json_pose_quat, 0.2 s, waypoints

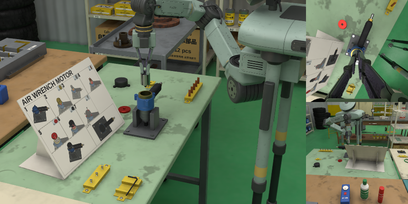R 581 129 247, 0 0 -100, -87 -49 0, 7. Base. Camera -219 1513 905, 43 -78 -45, -88 -48 -1
{"arm": {"position": [0.581, 0.129, 0.247], "rotation": [0.001, 0.864, -0.504, 0.003], "gripper": 0.007}, "base": [0.000, 0.000, 0.000]}

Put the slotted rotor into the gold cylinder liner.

{"arm": {"position": [0.575, 0.144, 0.237], "rotation": [0.002, 0.865, -0.501, -0.002], "gripper": 0.000}}
